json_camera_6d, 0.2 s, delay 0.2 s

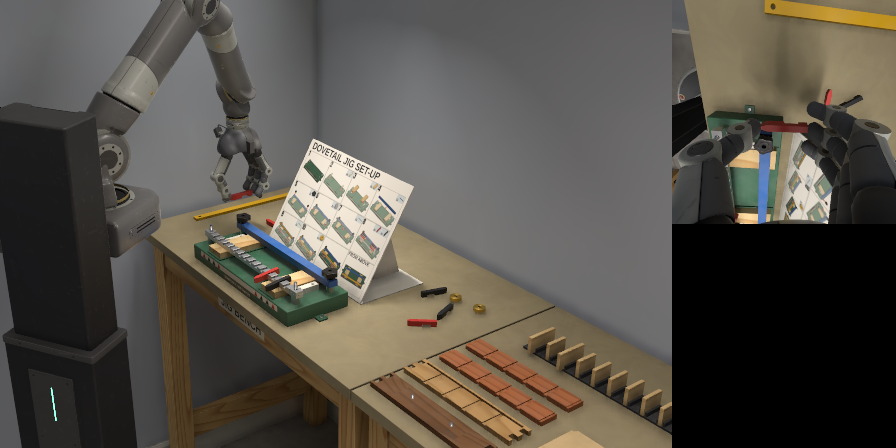R -253 -91 2466, 0 91 42, 78 -26 57, 63, tips 0 -44 176, 30 38 178, 0 43 178, -30 38 178. Base. Camera 1053, 0 -91 -40
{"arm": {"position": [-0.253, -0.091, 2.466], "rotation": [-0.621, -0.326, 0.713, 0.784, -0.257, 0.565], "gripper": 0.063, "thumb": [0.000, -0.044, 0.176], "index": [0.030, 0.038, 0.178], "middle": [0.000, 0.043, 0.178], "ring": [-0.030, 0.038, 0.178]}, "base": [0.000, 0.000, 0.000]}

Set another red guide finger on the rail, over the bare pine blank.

{"arm": {"position": [-0.273, -0.050, 2.378], "rotation": [-0.604, -0.329, 0.726, 0.797, -0.240, 0.554], "gripper": 0.048, "thumb": [0.000, -0.041, 0.176], "index": [0.030, 0.038, 0.178], "middle": [0.000, 0.039, 0.177], "ring": [-0.030, 0.038, 0.178]}, "base": [0.000, 0.000, 0.000]}
